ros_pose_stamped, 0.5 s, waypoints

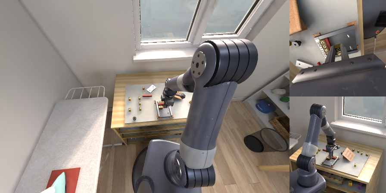R 416 122 74, 0 0 -100, -94 -35 0, 19. Base. Head 15 55. Camera 11 173 724, 55 15 -82, 26 -97 0
pose: {position: {x: 0.4164, y: 0.1216, z: 0.0738}, orientation: {x: 0.820, y: -0.572, z: -0.002, w: 0.000}}
gripper: {position: 0.0192}
base: {forward: 0.0000, left: 0.0000, turn_left: 0.000}
head: {pan: 0.260, tilt: 0.958}

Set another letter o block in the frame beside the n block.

pose: {position: {x: 0.4174, y: 0.1257, z: 0.0538}, orientation: {x: 0.820, y: -0.572, z: -0.002, w: 0.000}}
gripper: {position: 0.0103}
base: {forward: 0.0000, left: 0.0001, turn_left: 0.000}
